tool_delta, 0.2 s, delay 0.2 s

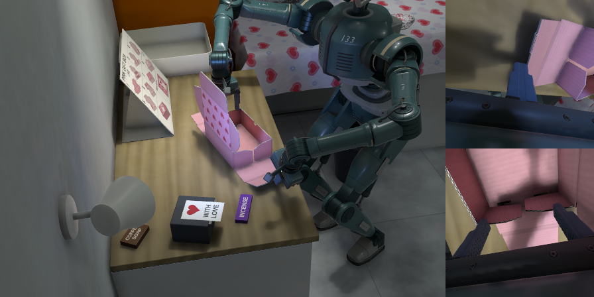R -63 1020 1566, 0 100 1, -89 1 -45, 99. L 106 1064 1219, -22 87 43, -40 -49 78, 0. Base. Camera 1102, -4 60 80, 100 7 0

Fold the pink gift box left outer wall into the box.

R499500522502500501501 L503536513479500500527 B500500500
